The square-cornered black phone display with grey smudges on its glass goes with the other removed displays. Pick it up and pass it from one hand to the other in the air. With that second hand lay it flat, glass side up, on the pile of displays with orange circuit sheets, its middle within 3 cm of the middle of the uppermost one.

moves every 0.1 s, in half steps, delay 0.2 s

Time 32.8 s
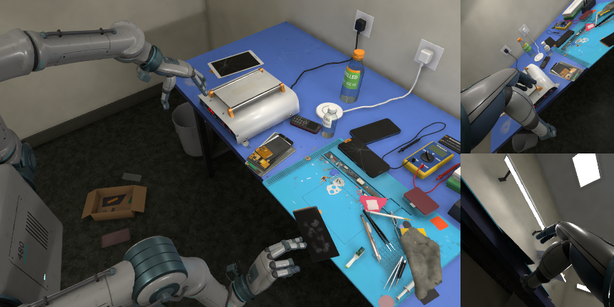C547 R528696343597511521506403522078t515501622i524594622m507594623r492532578l481532571e458636309 L459641434500600499409500458093t515510622i521397619m504395623r487394619l472398598e388566360

R525498505t500509500m500488500
R525500505t500507500i500487500m500488500
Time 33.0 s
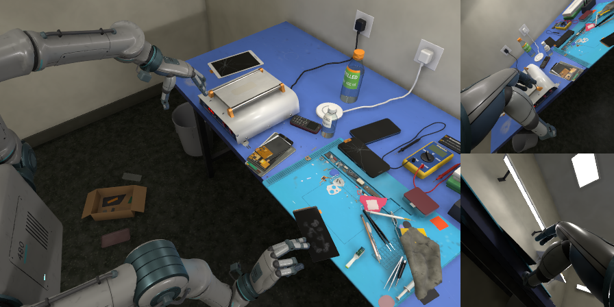C547 R530696343597511521506403522067t515506622i524588623m507588623r491532578l481532571e458636309 L459641434500600499409500458093t515510622i521397619m504395623r487394619l472398598e388566360

R525500505t500506500i500488500m500488500
R521500505t500506500i500489500m500487500
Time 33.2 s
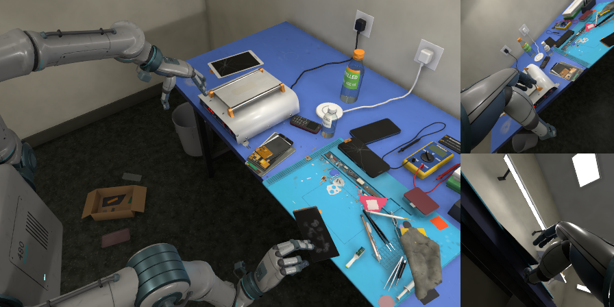C547 R533696344597511521506403522049t515512622i524574623m507579623r491532578l481532571e459638307 L459641434500600499409500458093t515510622i521397619m504395623r487394619l472398598e388566360

R514500503t500508500i500495500m500488500
R509500501t500509500i500496500m500494500
